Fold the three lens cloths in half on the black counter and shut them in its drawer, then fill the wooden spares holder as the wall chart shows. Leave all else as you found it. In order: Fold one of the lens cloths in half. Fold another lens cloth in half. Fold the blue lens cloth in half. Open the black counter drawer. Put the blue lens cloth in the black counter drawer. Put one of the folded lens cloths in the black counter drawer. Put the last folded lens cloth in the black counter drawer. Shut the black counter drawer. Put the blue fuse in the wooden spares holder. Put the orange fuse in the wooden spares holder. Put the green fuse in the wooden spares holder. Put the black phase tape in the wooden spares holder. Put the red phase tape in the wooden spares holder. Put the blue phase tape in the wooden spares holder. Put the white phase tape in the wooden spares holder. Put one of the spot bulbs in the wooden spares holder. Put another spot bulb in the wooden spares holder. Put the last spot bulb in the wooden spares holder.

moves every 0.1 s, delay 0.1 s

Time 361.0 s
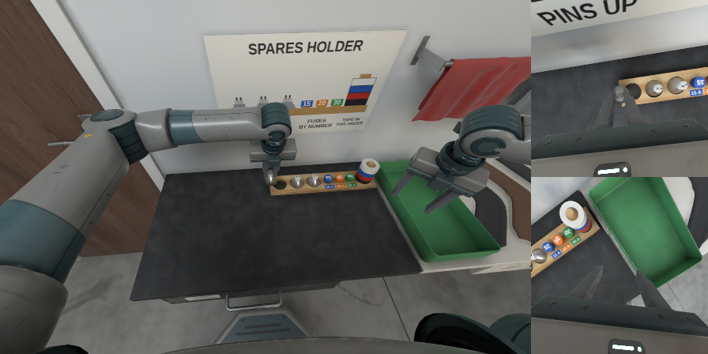C550 R604619331509599512580500439077e663544270 L507633369498597525600500508021e425567338 E496550

L517504500
L511504499
L505503499
hold
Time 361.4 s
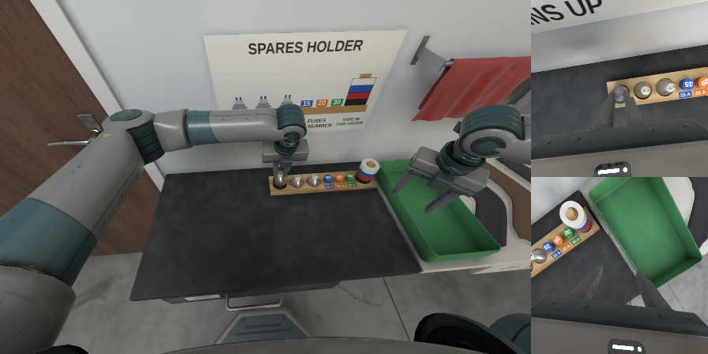C550 R603619331509599512580500439077e663544270 L514634370498597526600500508021e432567338 E496550

hold
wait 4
L498499499
hold
hold
